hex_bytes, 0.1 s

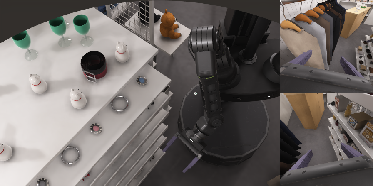R 97 1372 403, -57 69 -45, -68 -9 73, 110. L 722 1161 486, -31 62 -72, -86 14 49, 110. Camera 1634, -4 88 47, 100 4 0

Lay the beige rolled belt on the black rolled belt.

7938368407327FB88F000800800800800800800000
